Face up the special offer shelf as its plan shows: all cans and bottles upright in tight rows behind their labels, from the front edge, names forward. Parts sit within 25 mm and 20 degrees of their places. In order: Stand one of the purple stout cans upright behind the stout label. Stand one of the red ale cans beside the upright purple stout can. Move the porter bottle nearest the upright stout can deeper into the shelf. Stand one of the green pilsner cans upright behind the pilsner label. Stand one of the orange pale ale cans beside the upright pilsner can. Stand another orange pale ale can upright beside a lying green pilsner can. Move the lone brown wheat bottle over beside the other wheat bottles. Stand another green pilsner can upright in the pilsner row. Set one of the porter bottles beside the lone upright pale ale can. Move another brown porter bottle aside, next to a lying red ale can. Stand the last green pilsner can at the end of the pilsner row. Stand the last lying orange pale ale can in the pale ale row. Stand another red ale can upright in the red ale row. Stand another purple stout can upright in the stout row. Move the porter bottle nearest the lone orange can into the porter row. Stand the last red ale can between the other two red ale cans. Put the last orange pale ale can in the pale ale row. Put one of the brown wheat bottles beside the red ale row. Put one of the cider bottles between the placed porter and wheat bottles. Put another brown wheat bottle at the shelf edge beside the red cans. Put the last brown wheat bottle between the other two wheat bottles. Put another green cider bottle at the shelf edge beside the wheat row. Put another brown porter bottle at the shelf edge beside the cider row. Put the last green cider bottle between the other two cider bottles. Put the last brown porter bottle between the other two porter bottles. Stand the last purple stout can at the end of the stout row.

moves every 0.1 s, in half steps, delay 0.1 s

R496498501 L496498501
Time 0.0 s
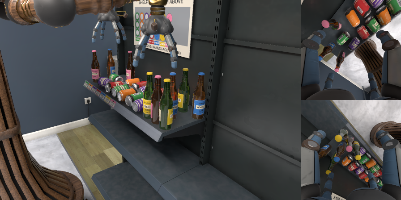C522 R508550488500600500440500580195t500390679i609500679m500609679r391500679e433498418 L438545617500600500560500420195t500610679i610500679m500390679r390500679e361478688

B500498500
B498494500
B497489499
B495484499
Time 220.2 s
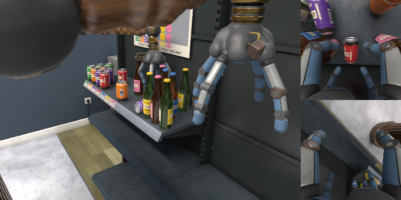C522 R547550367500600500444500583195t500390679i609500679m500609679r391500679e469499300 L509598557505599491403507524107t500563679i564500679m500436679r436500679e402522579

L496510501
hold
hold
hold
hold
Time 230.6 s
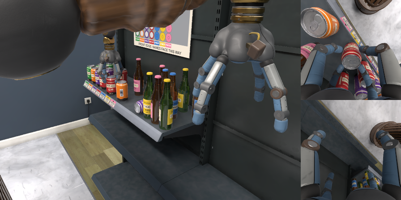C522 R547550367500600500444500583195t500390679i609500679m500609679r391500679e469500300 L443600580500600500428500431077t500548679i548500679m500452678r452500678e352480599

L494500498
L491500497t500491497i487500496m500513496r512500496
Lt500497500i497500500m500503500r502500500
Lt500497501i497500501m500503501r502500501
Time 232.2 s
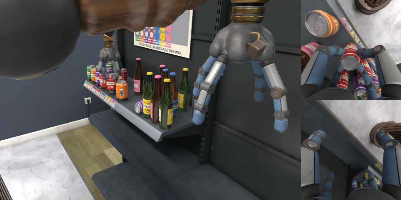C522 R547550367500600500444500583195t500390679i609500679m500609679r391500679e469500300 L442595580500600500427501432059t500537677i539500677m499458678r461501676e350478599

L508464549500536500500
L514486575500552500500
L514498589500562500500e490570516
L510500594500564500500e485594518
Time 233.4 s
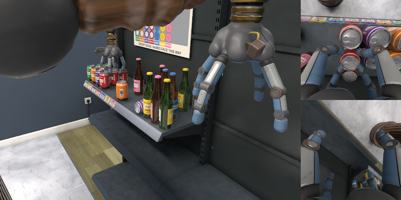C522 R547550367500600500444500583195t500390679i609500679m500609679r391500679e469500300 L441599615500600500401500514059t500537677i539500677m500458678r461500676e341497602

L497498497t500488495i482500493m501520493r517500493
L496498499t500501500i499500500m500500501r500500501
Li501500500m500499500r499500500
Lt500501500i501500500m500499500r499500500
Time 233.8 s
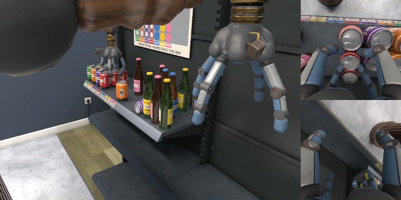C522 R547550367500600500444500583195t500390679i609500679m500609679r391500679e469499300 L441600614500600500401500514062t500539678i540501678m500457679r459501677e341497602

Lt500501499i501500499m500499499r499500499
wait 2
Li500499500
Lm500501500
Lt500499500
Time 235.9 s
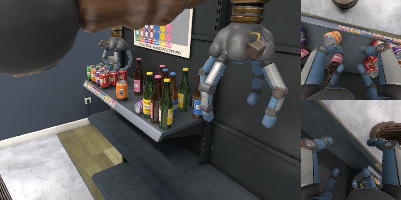C522 R547550367500600500444500583141t500416679i576500679m500576679r424500679e469499300 L456581572500600501400500495075t500547678i547500679m500453679r453500679e358483599

Rt500509500i488500500m500488500r512500500 L521534427498492499500e557526488
Rt500509500i488500500m500488500r512500500 L511528455498494499500e537520492
Rt500509500i488500500m500488500r512500500 L503516480
Rt500511500i487500500m500487500r513500500
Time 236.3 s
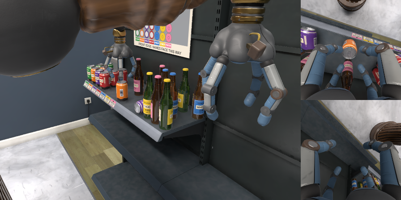C522 R547550367500600500444500583116t500427679i563500679m500563679r437500679e469499300 L461588555500600501401500488075t500547678i547500679m500453679r453500679e370487596

Rt500512500i487500500m500487500r513500500
Rt500512500i487500500m500487500r513500500
Rt500513500i487500500m500487500r513500500
Rt500513499i487500499m500487499r513500499
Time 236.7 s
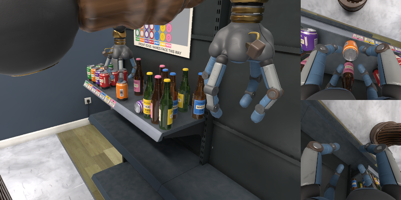C522 R547550367500600500444500583087t500441679i547500679m500547679r453500679e469499300 L461588554500600500401500488075t500547678i547500679m500453679r453500679e370487596

Rt500513499i487500499m500487499r513500499
R494496500t500513500i494500500m500494500r506500500
Rt500512500i495500500m500495500r505500500
Rt500511500i496500500m500496500r504500500
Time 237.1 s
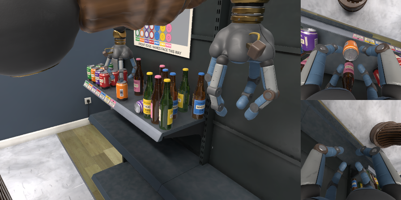C522 R547550367500600500444500583056t500458679i533500679m500533679r467500679e469499300 L462588554500600500401500488075t500547678i547500679m500453679r453500679e370487596

Rt500503499i493500498m500493498r507500498
Rt500511495i479500491m500479491r521500491
Rt500503500i500500501m500500501r500500501 L498502499
Rt500507498i493500497m500493497r507500497 L498516499
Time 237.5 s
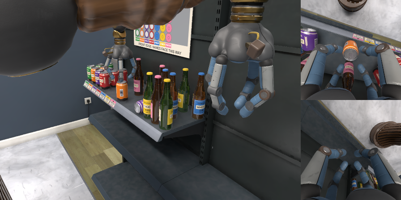C522 R547550366500600500444500583037t500468677i525500677m500525677r475500677e469499300 L462588554500600500401500488075t500547678i547500679m500453679r453500679e370487596

Rt500496503i510500504m500510504r490500504 L497532501
Rt500498501m500507502 L497544501
Rt500498502i508500503 L496546501t500498500i497500500m500503500r503500500
L496532501t500492500i491500500m500508500r508500500e509518499
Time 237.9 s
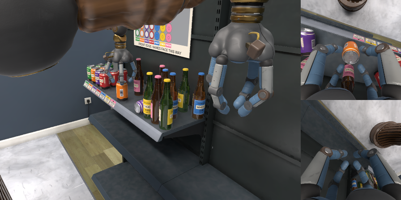C522 R547550366500600500444500583036t500470678i526500677m500526677r474500677e469499300 L462595554500600500401500488075t500547678i547500679m500453679r453500679e371492596

L496514499t500496500i495500500m500504500r504500500
R496498501 Lt500496500i495500500m500505500r504500500
L496500501t500501500i501500500m501500500r504500500
Lt500493498i489500496m500510497r510500497
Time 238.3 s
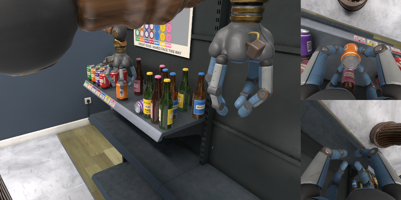C522 R547550366500600500444500583039t500470679i530500679m500529678r471500678e469499300 L462600554500600500401500488065t500542679i542500679m500458679r458500679e372494596

Lt500482493i473500488m500526489r526500489
Lt500472487i459500478m500540479r539500479
L497492501t500472486i458500477m500541477r541500477
L496468505500498500500r540500477
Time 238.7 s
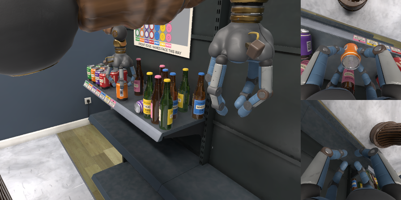C522 R547550367500600500444500583039t500470679i530500679m500530678r471500678e469499300 L462600554500600500401500488059t500539678i540500678m500461678r461500678e372494596

L494436513500496500500e489466501
L488394528500490500500e472438501
L485370543498482499500e460430501
L480380565498474499500e451438502
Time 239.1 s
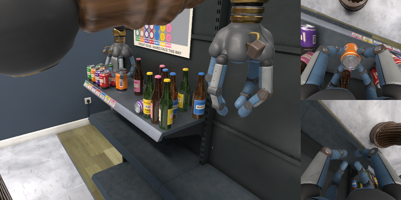C522 R547550367500600500444500583039t500470679i530500679m500530678r471500678e468499300 L461583559500600500402500483059t500539678i540500678m500461678r461500678e368486596

L475408584500468500500e453456503
L470450606499460502500e454478505
L466482622500452500500e453494507
L463496631500448500500e455502508
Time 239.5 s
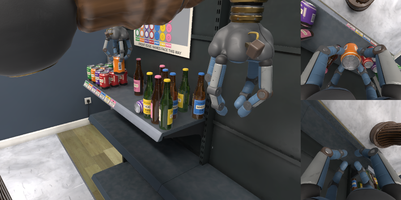C522 R547550366500600500444500583039t500470679i530500679m500530678r471500678e469499300 L455566579500600500410500456059t500539678i540500678m500461678r461500678e355475597

L460498634500448500500e462502506
L460496634502448501500e471504505
L460496634502446501500e479514505
L460498634503446499500e488512504
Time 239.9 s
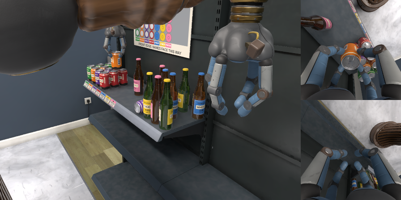C522 R547550367500600500444500583039t500470679i530500679m500530678r471500678e469499300 L447566609500600499435499424059t500539678i539500678m500461678r461500678e345476599

L463498633503448499500e497512503
L465496625502452501500e508516503
L466498611502456501500e514518503
L472496592503464499500e518514502
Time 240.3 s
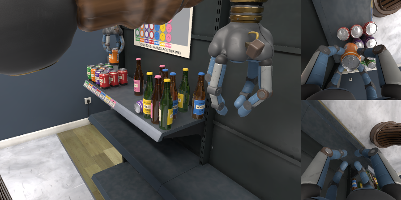C522 R547550367500600500444500583039t500470679i530500679m500530678r471500678e469499300 L439567638500600498469498405059t500539678i539500678m500461678r461500678e343479600

L477496572504470499500
L484496552504478501500
L488500534502486501500
L494510517
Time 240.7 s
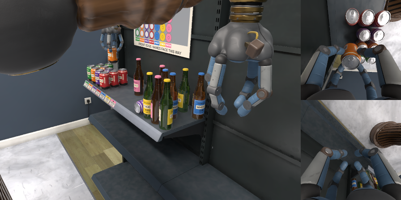C522 R547550367500600500444500583039t500470679i530500679m500530678r471500678e468499300 L435567653500600499490499401059t500539678i539500678m500461678r461500678e345482600

L498528506503498499500
L498556499e513528505
L496578499e515540505
L498590499e517556506
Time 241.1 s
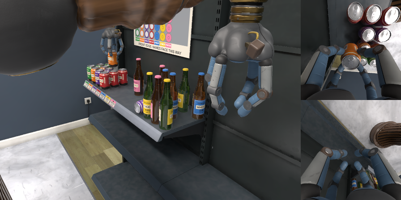C522 R547550367500600500444500583039t500470679i530500679m500530678r471500678e468499300 L435577654500600499492499400059t500539678i539500678m500461678r461500678e346486601

L498592499e516556503
L497580497e520546503
L497558497m501540477r540499477
L497532497
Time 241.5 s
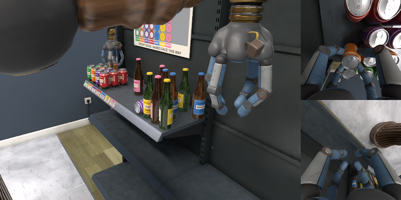C522 R547550367500600500444500583039t500470679i530500679m500530678r471500678e469499300 L435596655500600499492499400059t500539678i539500678m500461678r461500678e348497602

L496512499t500481491i470500486m501530486r529499486
Lt500494498i491500497m500509497r509500497
Lt500501500i501500500m500499500r499500500
L498498499t500501500r499500500
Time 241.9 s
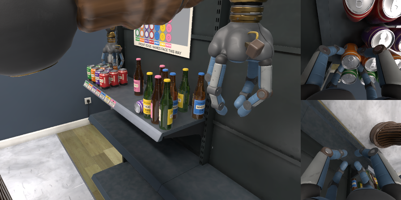C522 R547550367500600500444500583039t500470679i530500679m500530678r471500678e468499300 L435600654500600500492500400061t500540678i541500679m500460679r460500678e348500602

Lt500502500i501500500m500499500r499500500
Lt500502500i501500500m500499500r498500500
Lm500498500
Li501500499
Lt500499500m500499500
hold
Lt500500499i501500500m500499500r499500500
Lt500501500
Lr499500500
Li501500501m500499500r499500500
Lt500501501r499500500
L499498497r499500500
Lr499500500
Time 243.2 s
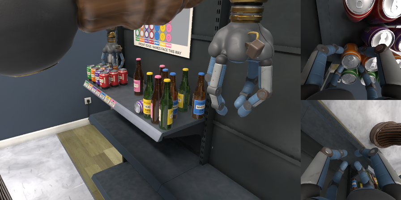C522 R547550367500600500444500583039t500470679i530500679m500530678r471500678e469500300 L435600654500600500492500400069t500544678i545500679m500455679r456500679e348500602

Lt500501500
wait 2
L496496499
L496482499
L496462499t500503500i503500500m500497500r497500500
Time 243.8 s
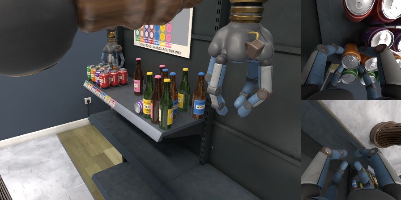C522 R547550367500600500444500583039t500470679i530500679m500530678r471500678e469500300 L435599654500600500492500400071t500545679i545500679m500455679r455500679e348500602

L495428496t500508500i509500500m500491500r492500500
L490396492t500513500i514500500m500486500r486500500e492440497
L477372481t500511500i512500500m500488500e475418493
L460362469e455416491
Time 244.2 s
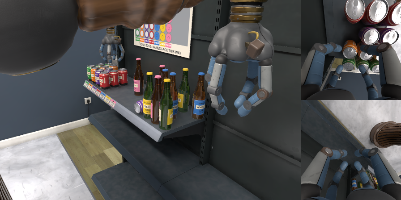C522 R547550367500600500444500583039t500470679i530500679m500530678r471500678e469499300 L434581653501600500492500400091t500556679i555500679m500445679r445500679e345491602

R496498499 L440364452e433416485
L424374438e417416478
L406404423497500501500e399434474
L395434413e386472475
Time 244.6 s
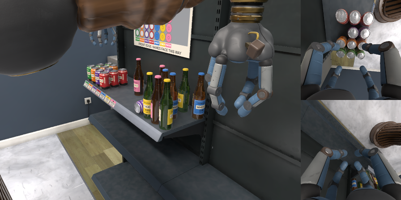C522 R547550367500600500444500583039t500470679i530500679m500530678r471500678e468499300 L420552641501600501492502400100t500560679i559500679m500440679r441500679e328470598

L390468409e378512479
L389490411e382522474
L391500412
L393502410
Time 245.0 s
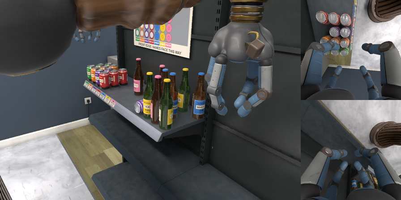C522 R547550367500600500444500583039t500470679i530500679m500530678r471500678e469499300 L396546621501600502492502400100t500560679i559500679m500440679r441500679e299467591

L400500415e408490449
L412500423e421494452
L432500440e436530470
L449500457e451540481
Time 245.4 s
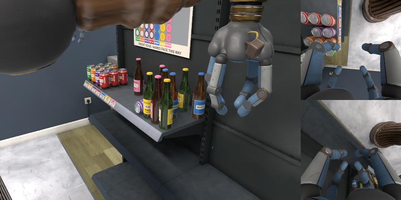C522 R547550367500600500444500583039t500470679i530500679m500530678r471500678e469499300 L376546603501600501492502400100t500560679i559500679m500440679r441500679e276466579

L466502476e474524489
L483502488
L493502495
hold
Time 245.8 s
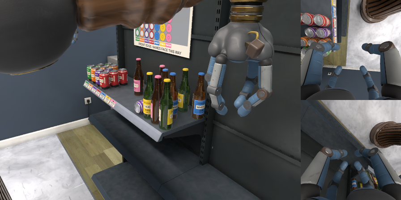C522 R547550367500600500444500583039t500470679i530500679m500530678r471500678e469499300 L370546599501600500492500400100t500560679i559500679m500440679r441500679e268471575

L497498497
hold
hold
hold
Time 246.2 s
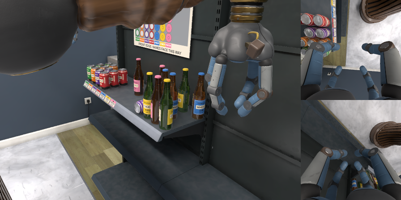C522 R547550367500600500444500583039t500470679i530500679m500530678r471500678e469499300 L370546598500600500492500400100t500560679i559500679m500440679r441500679e268471575

B501504500
B502515500
B504529501
B506541501
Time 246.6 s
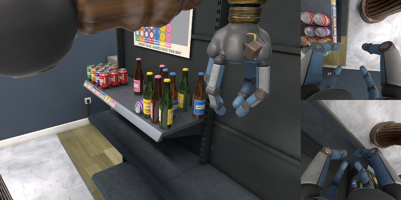C522 R546551369499600501444499583039t500470679i530500679m500530678r471500678e468499303 L369545601500600500492500400100t500560679i560500679m500440679r441500679e267471578

B507549502
L492504510 B507550502
B507544501
B505533501
